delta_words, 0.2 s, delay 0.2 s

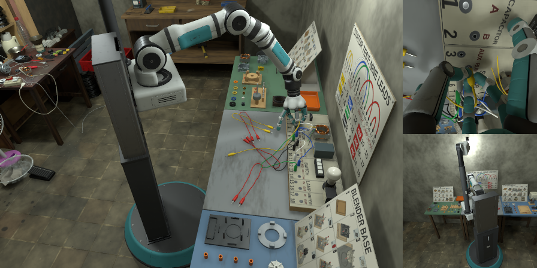R 402 961 1148, 13 95 -29, 52 -31 -79, 7, tips 0 -8 142, 89 -29 145, 9 9 144, -10 9 144, -89 -29 145. Base. Camera 1017, -5 66 75, 100 7 0

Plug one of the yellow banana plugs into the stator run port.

R left 3 down 13 away 2 tipaway 1 tipright 1 close 1t500520484i500500500m486483485r516482484l500500500 B500500500
